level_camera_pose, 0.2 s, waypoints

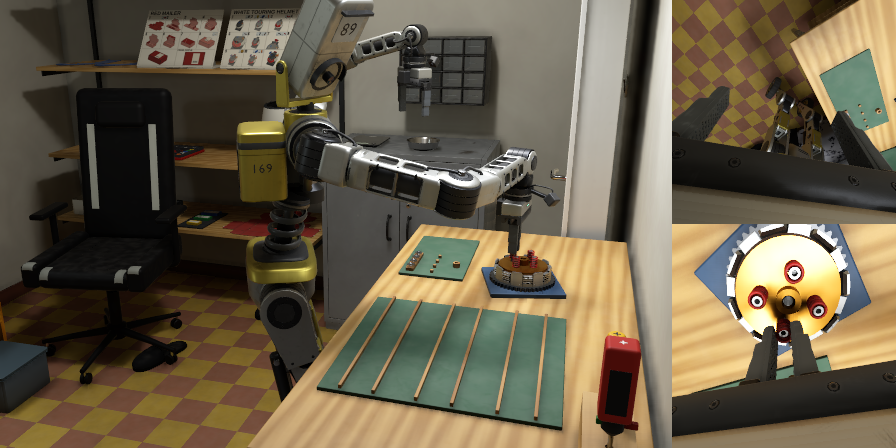R 415 552 1547, -1 100 1, -45 0 -89, 16. L 221 289 2011, 0 100 0, 46 0 -89, 110. Base. Camera 640, 0 30 95, 100 1 0
R604638637499600501455500411016 L555572753500600500546500411110 B500500500

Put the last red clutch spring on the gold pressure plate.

R604640637500600501455501411007
